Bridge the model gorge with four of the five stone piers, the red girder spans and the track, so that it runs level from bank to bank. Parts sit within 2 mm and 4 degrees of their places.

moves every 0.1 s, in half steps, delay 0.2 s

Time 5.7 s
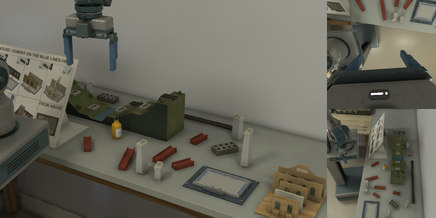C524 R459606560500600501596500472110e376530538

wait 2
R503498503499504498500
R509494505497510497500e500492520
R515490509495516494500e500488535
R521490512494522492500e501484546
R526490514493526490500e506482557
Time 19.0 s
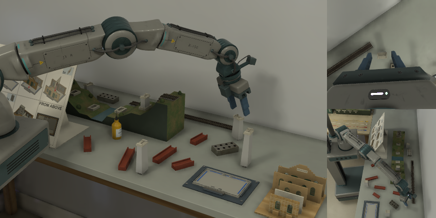C524 R570671644531593520555500416057e473598598

R500524500
hold
R500500500
R499500498500500500472
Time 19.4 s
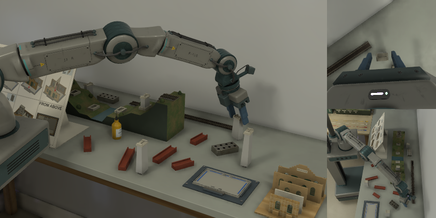C524 R570678644532593520554499416057e473601599

R500500500
hold
hold
hold
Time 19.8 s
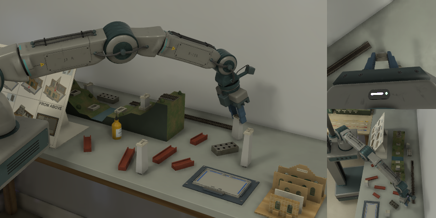C524 R570678644532593520554499416033e473602599

R500500500500500500494
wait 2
R500482500
R496460502
R487432510500506500500
R474414525500512500500
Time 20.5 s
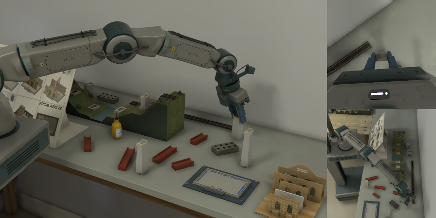C524 R570677644532593520554499416033e473601599

R452414550500516500500e466418522
R434428567500520500500
R423438572500524500500
R419442572500526500500
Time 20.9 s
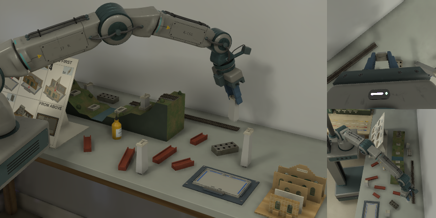C524 R564660650533593518547500412033e468586601

R412446568499528503500
R407452562499530503500
R402456555500530500500
R396458547500532500500
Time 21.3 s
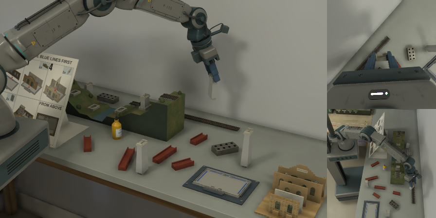C524 R546648665536593511530500404033e455570612

R390460539500532500500
R387466532500532500500
R383472522500534500500
R379478515498534501500e425456510
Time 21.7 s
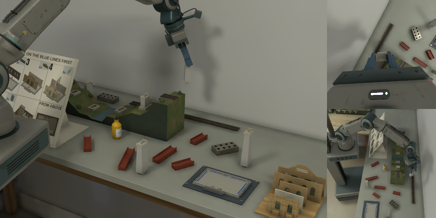C524 R523639676537593502506500400033e437557621

R377484505499532503500
R378488498501530502500
R377494490500528500500
R380504487500526500500
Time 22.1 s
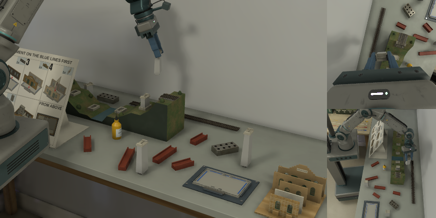C524 R497634679536593493482500402033e420547623

R402530487499522503500
R431560489499520503500
R464590494500518500500
R486606498500514500500
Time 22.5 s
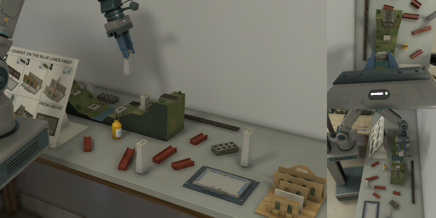C524 R472636676534593486463500407033e406540621

R497592497500510500500
R500566500
R500536500
R499516498
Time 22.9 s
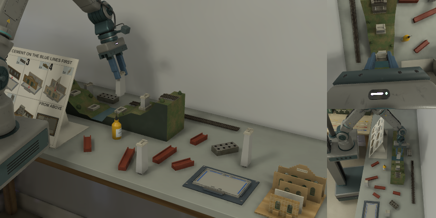C524 R467656675532593482453499412033e406547631

hold
R500502500
hold
hold
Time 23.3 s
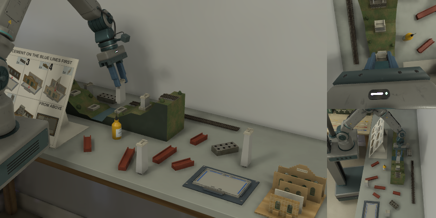C524 R467661675532593482452500412033e407549633

hold
R499510498501500502500
R499522498
R502528499
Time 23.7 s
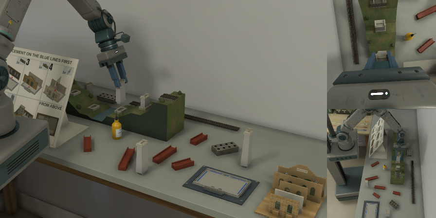C524 R467661675532593482452500412033e407550633

R501526502
R500520500
R500514500
R500512500
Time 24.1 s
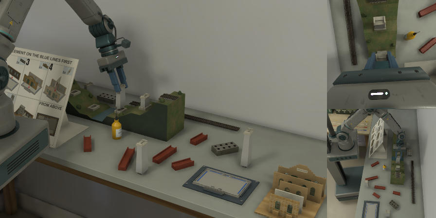C524 R467667675532593482452500412033e408552636

R500510500
hold
R500502500
hold
